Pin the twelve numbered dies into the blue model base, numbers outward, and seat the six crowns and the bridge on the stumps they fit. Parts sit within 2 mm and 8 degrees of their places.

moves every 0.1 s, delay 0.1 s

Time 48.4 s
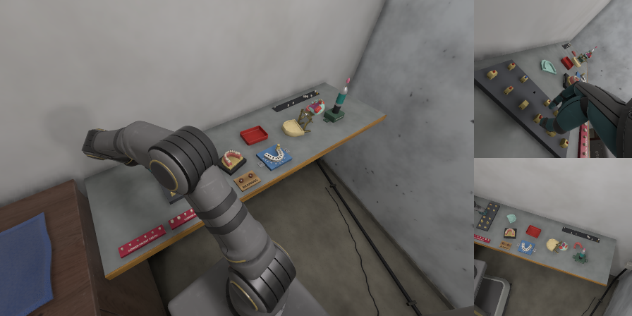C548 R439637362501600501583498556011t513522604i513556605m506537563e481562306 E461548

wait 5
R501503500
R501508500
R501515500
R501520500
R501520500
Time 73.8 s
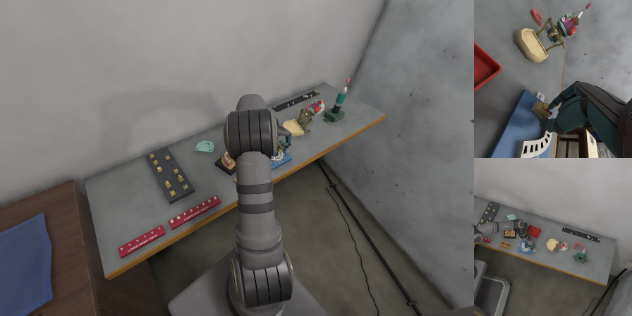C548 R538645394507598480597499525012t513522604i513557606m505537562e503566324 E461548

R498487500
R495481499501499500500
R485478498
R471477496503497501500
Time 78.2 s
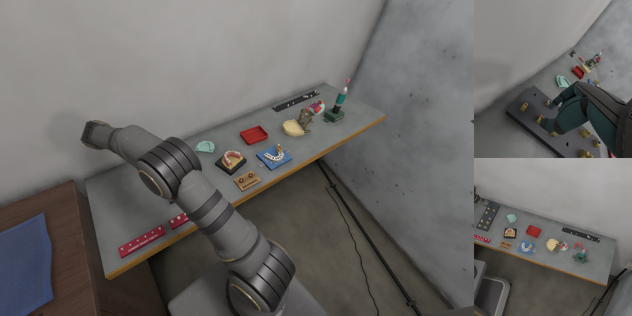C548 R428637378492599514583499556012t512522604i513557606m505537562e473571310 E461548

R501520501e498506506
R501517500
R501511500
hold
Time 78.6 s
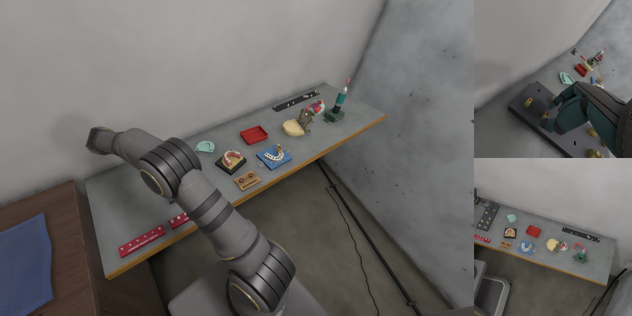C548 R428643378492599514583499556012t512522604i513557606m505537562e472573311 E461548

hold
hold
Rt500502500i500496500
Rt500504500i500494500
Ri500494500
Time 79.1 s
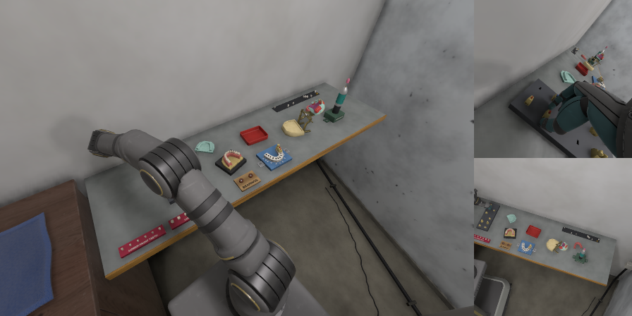C548 R428645378492599514583499556012t513522604i513556606m506537562e472573311 E461548

Rt500504500i501493500
Rt500504500i501493500
Rt500502500i501496500
Rt500504499i501495498
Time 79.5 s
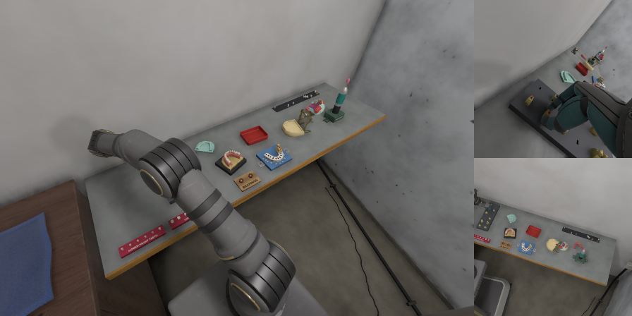C548 R428644378492599514583499556005t513525605i513550606m505537562e472573311 E461548

Rt501508497i502491496m500500497
Ri501491496
Rt501510498i501491497
Rt501509498m500500497
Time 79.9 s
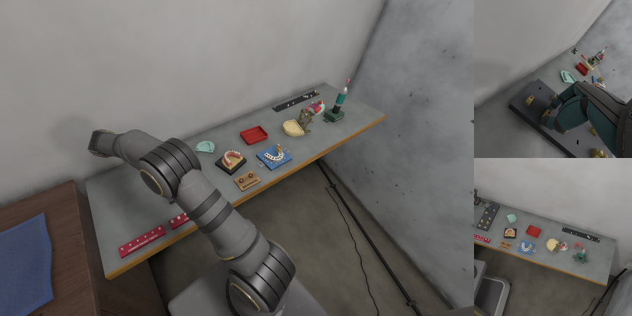C548 R428645378492599514583499556004t513525604i514548605m506537560e472573311 E461548

hold
Rm500500497
hold
Rm500500498
R500499501
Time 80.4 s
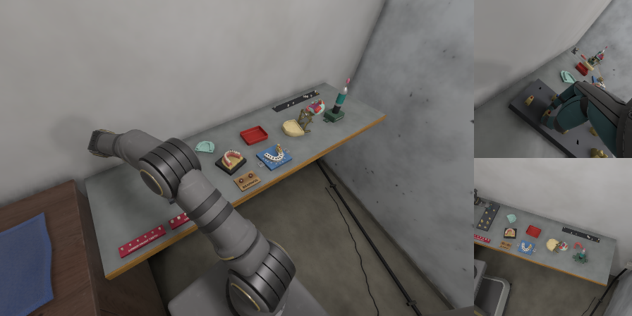C548 R428645378492599514583499556004t513526604i513548606m506537555e472573311 E461548

R500497501m500500498
R500493501
R501486501
R502478501
R507469503500496500500
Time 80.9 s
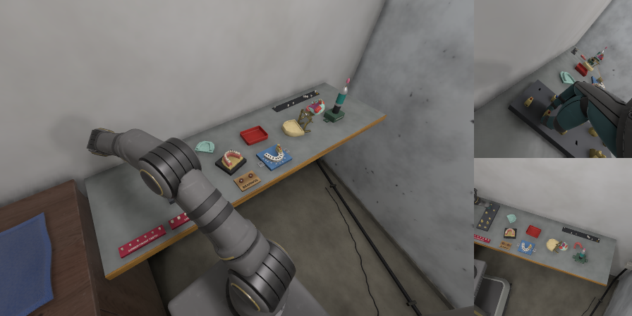C548 R428643378492599514583499556004t513526604i513548606m506537554e472573311 E461548

R514460506500491500500
R526452511500483500500
R538447516500475500500
R550444519500467500500
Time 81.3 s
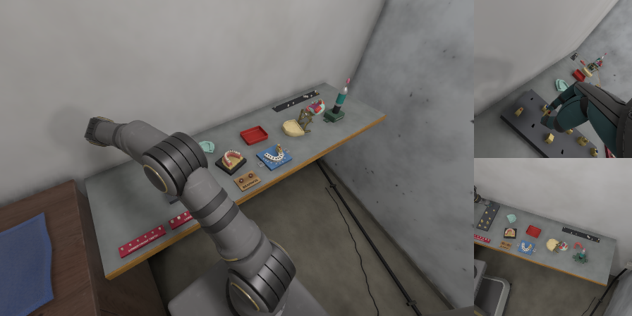C548 R431633380491599513579499562004t513526604i513548606m506537554e477567309 E461548

R558443521500461500500
R565445522500456500500
R568449521500454500500
R570456520500453500500
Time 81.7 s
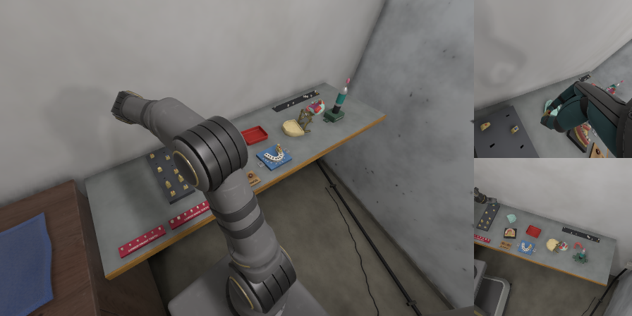C548 R449614386486599507545500589004t513526604i513548606m506537554e499551299 E461548

R570462518500453500500
R569469516501453499500
R569475515502453500500
R570483513502452500500
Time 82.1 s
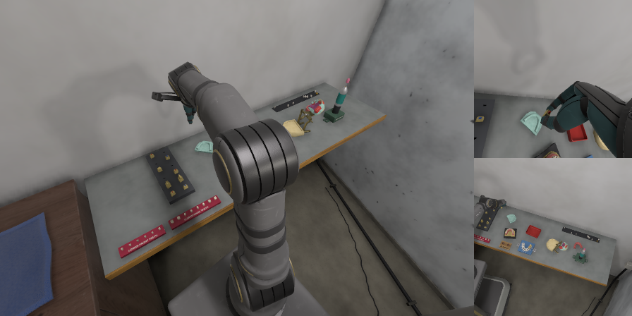C548 R468604391484599500504501600004t513526604i513548606m506537554e508548293 E461548

R573490512502449501500
R576499509501447501500
R578508506501445502500
R578518503501445502500
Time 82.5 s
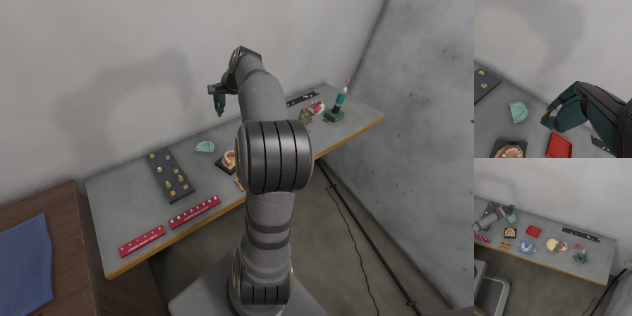C548 R490600394486599492455501589004t513526604i513548606m506537554e513549297 E461548

R578527500501446501500
R576536497501447501500
R574543494501449501500
R570549491500452501500
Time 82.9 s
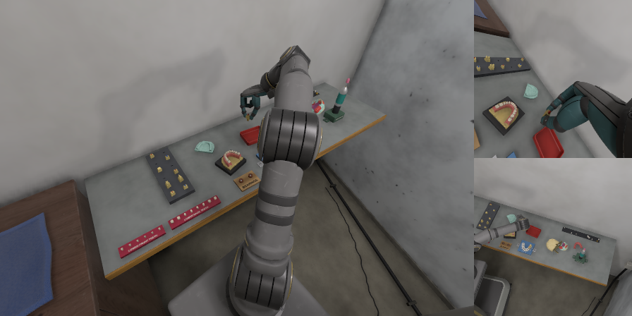C548 R509610397491599487414499552004t513526604i513548606m506537554e518561317 E461548

R565553490500456500500
R556553490500462500500
R545551491500470500500
R531546493500478500500
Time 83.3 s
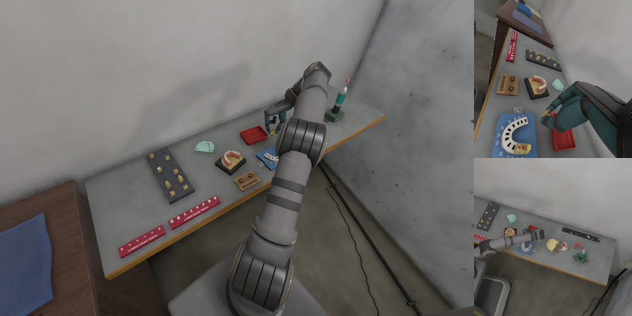C548 R531627394498599484400498501004t513526604i513548606m506537554e530581332 E461548

R518539496
R509530498500493499500
R503521499
R501513500
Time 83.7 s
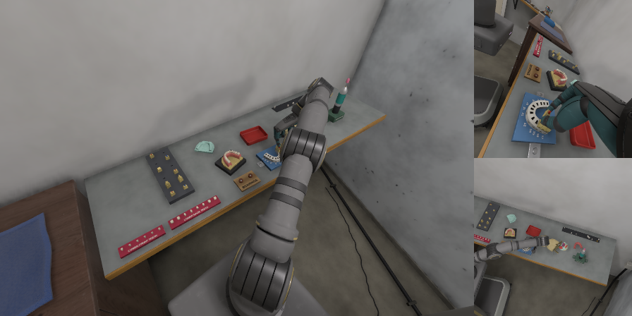C548 R538638392500599484401498487004t513526604i513548606m506537554e533587335 E461548

hold
hold
R499501500
R499500500
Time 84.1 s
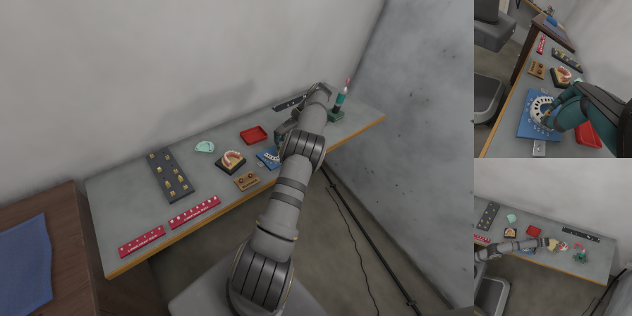C548 R538641392501599484401499486004t513526604i513548606m506537554e533588335 E461548

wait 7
R499500500
hold
hold
hold
R498501500
R498503500
R498504501
R499504501
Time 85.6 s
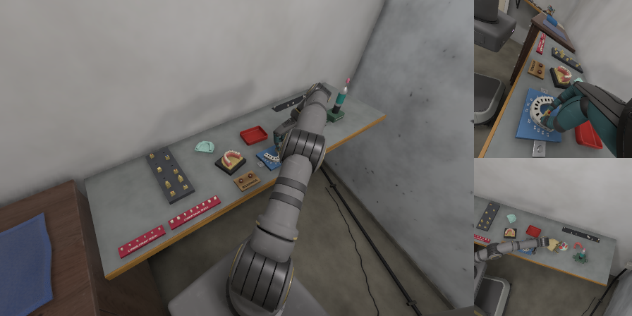C548 R538642392501599484401499486004t513526604i513548606m506537554e532587335 E461548

R499504501
R499504501
R499504500
hold
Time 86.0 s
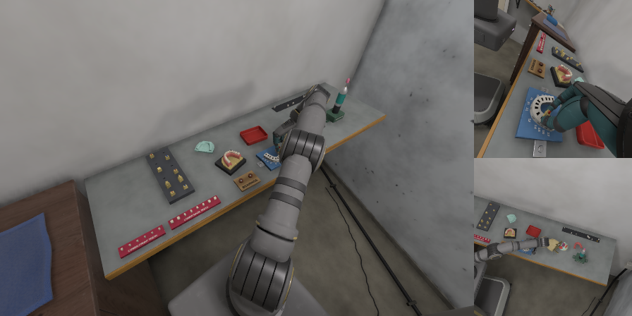C548 R537643393501599484401499486004t513526604i513548606m506537554e532588335 E461548

hold
R500501500
R500502500
R500503500
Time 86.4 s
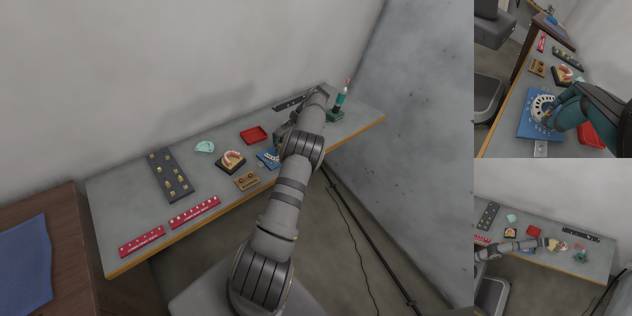C548 R537644393501599484401499486004t513526604i513548606m506537554e532588335 E461548

R500504500
R499505500
hold
Rt502509497m500501499
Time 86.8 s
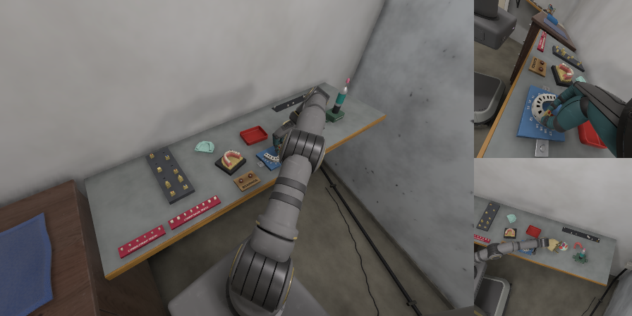C548 R537645393501599484401499486004t513526604i513548606m506537554e533588336 E461548

hold
hold
R500500500
hold
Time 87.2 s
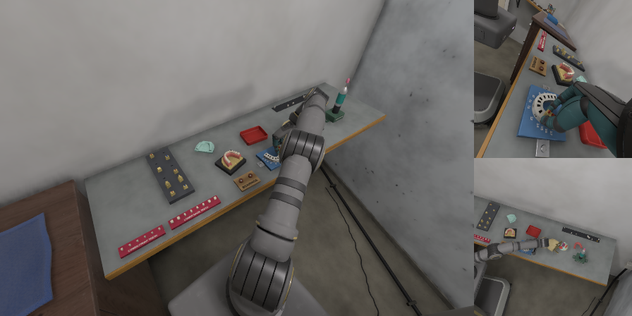C548 R537646393501599484401499486004t514526604i513548606m506538553e533588336 E461548

hold
Rt501507499i501493498
Rt500503499i500497499
Rt500499500i500501500
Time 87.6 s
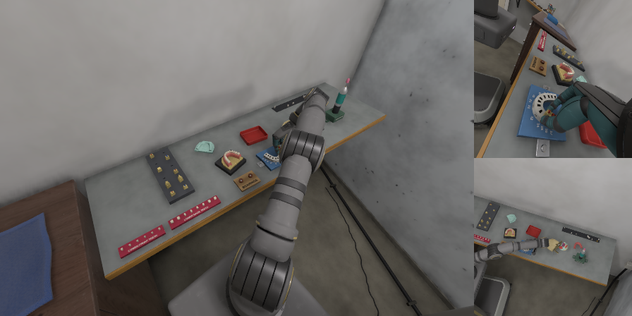C548 R537646393501599484401499486005t514526604i513548606m506538553e533588336 E461548

Rt500499500
Rt500498500i500502500
Rt500498500i500502500
Rt500495500i499505500m500500501
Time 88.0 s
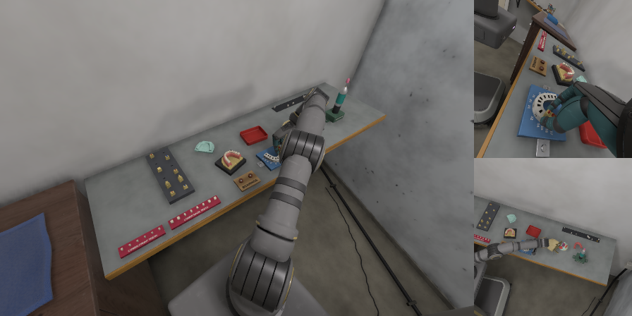C548 R537646393501599484401499486007t513524604i513550606m506538553e533588336 E461548

Rt500497500i500506499m500498503
Rt500499500m500497505
Rt500502500i500503500m500500504
Rm500500505
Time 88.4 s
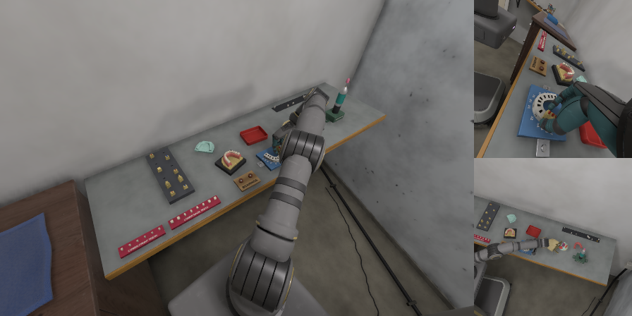C548 R537646393501599484401499486012t513521604i513556605m506536556e533588336 E461548

Rm500501505
hold
hold
R499497500
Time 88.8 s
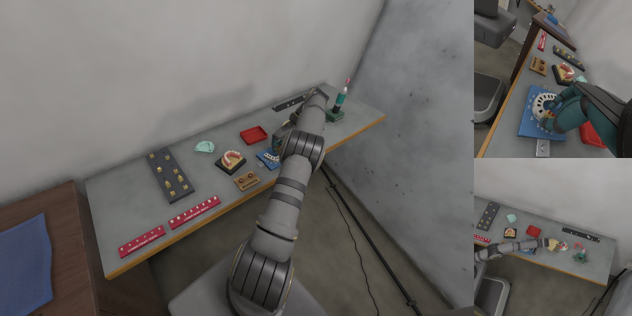C548 R537646393501599484401499486012t513522604i513557606m506537562e533588336 E461548

R499493500500501500500
R498485501
R495477502500503500500
R487466504500509500500
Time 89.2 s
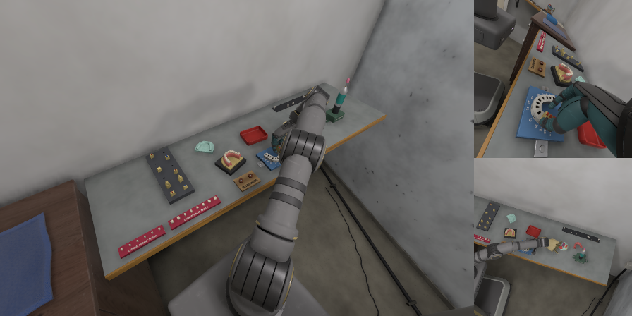C548 R537643393501599484401499487012t513522604i513557606m506537562e532587335 E461548

R477456507501516500500
R464449510501526500500
R452444513502534500500
R442443513502541500500
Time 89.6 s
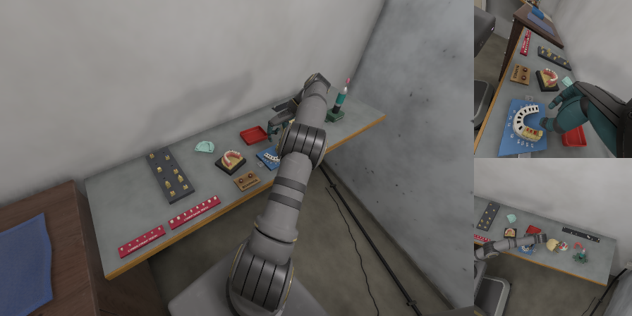C548 R530631395499599485400499504012t513522604i513557606m506537562e530581332 E461548

R436444512503546500500
R432449508503550500500
R431455503503553499500
R431464498503555498500
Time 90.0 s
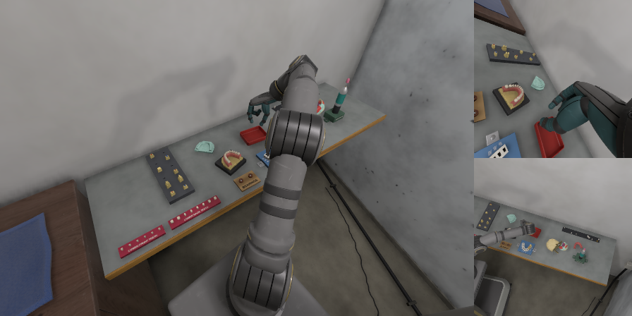C548 R511614399494599490413499549012t513522604i513557606m506537562e521564320 E461548

R433472492502555498500
R436483487502554498500
R439491483502552498500
R443500479502550498500
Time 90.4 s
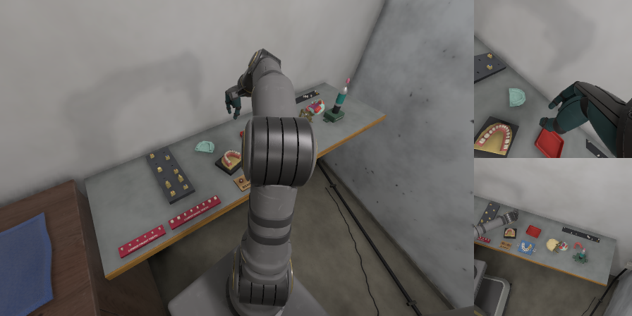C548 R496603394493600495454501589012t513522604i513557606m506537562e515550298 E461548

R445507477502548498500
R447515473502548497500
R448523468502549497500
R449531463502551496500
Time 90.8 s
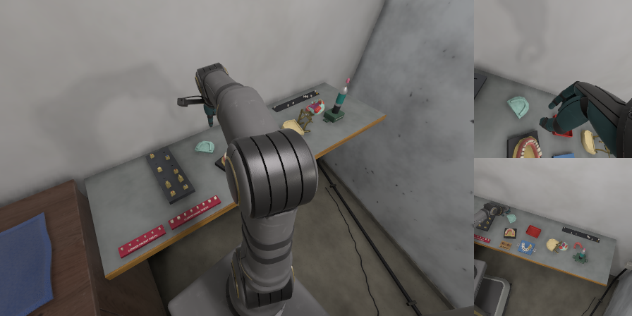C548 R479606386495600499502501600012t513522604i513557606m506537562e511547288 E461548

R451539459502552497500
R453546456502551497500
R457552454501548497500
R463553455500543497500
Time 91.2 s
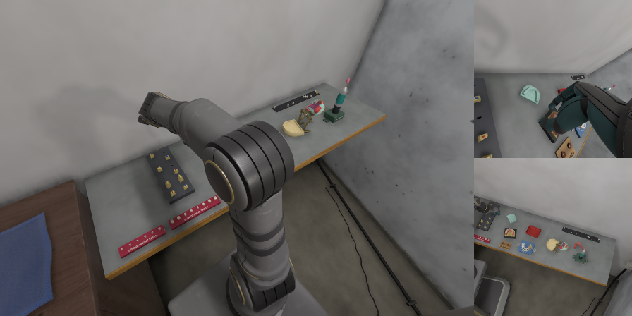C548 R464618373498600501553500585012t513522604i513557606m506537562e505548292 E461548

R471550461500536498500
R479542470500527499500
R487531480500517499500
R493519489499509500500
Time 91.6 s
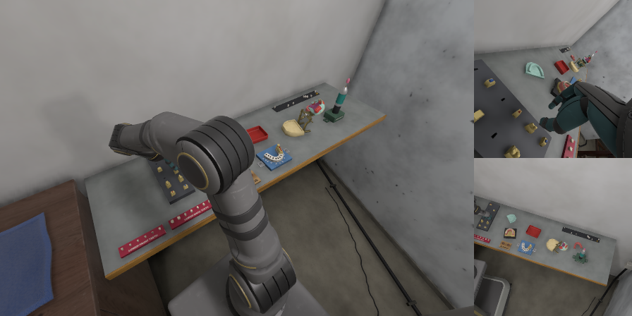C548 R455633362501600502580498560012t513522604i513557606m506537562e494553301 E461548

R497510495499504500500
hold
hold
hold
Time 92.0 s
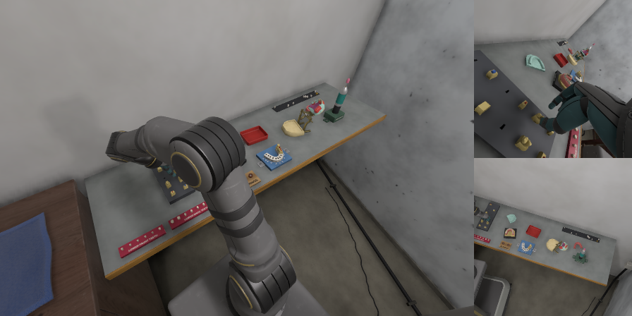C548 R454637360501600501583498556012t513522604i513557606m506537562e491555303 E461548

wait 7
R501500501
hold
hold
R501503501e502501504
R500508501
R500515500
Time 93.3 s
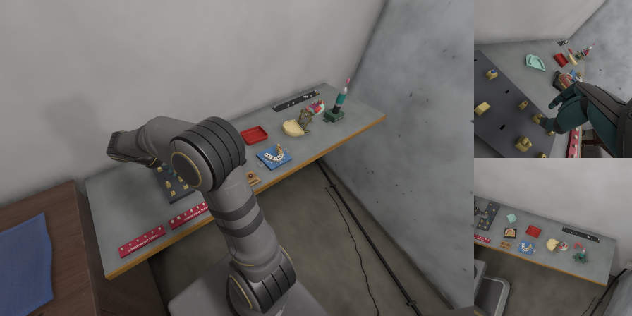C548 R454637360501600501583498556012t513522604i513557606m506537562e491555303 E461548

R500521500
R500521500
R500517500
R500510500
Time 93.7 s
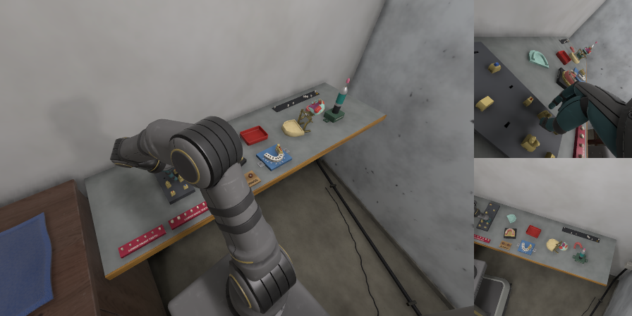C548 R454643360501600501583498556012t513522604i513557606m506537562e490557306 E461548

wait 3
R500500501
hold
Rt499502500i500496500
Rt499504500i500494500
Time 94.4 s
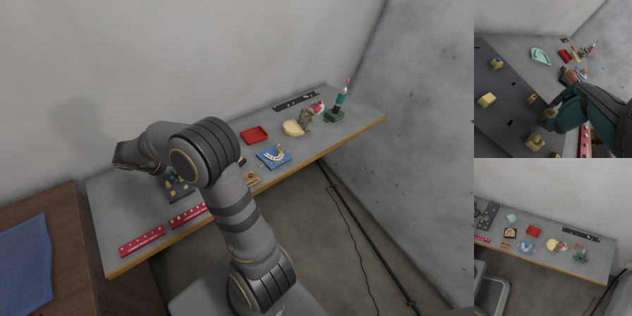C548 R454645360501600501583499556012t513522604i513557606m506537562e490558306 E461548

Ri500494500
Rt500504500i501493500
Rt500504500i501493500
Rt500501500i500496499
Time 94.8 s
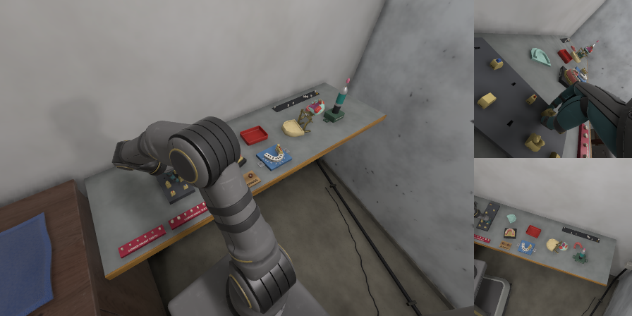C548 R454644360501600501583498556005t513526604i513551606m506537562e490558306 E461548

Rt501505498i501493497m500500499
Rt501509497i501492496m500500497
hold
Rt501509498i501492498m500500497
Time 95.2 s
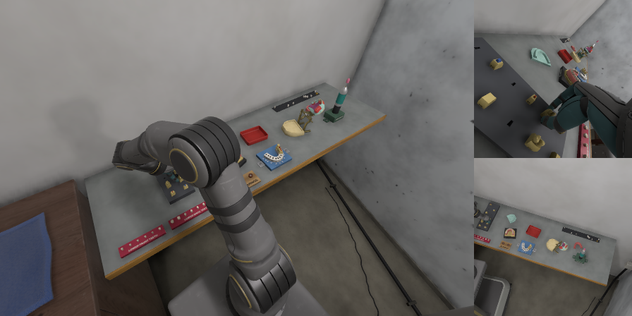C548 R454645360501600501583499556004t513526604i513549605m506537561e490558306 E461548

Rm500500497
hold
Rm500500497
hold
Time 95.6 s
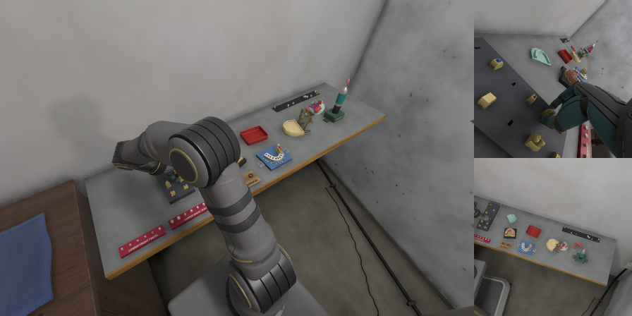C548 R454644360501600501583499556004t513527604i513549606m506537557e490558306 E461548

hold
R500497500m500500498
R500493500
R501486500
R501478502500499500500i502491497m500501498
